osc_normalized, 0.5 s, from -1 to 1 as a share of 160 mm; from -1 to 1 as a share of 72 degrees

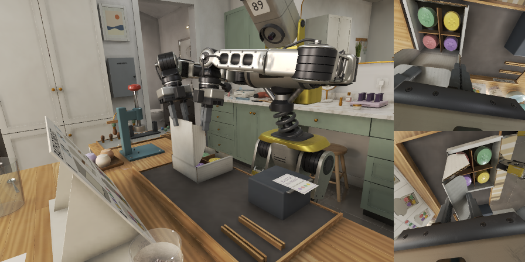R 482 -78 200, -1 27 -96, -100 -2 0, 32. L 449 14 191, 18 -1 -98, 10 99 0, 2. Base. Camera 862 592 363, -53 -81 -25, -82 56 -6

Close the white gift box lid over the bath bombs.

[-0.004, -0.001, -0.001, 0.003, -0.004, 0.001, 0.78, 0.000, 0.000, 0.000, -0.002, -0.005, -0.001, 0.71, 0.000, 0.000, 0.000]
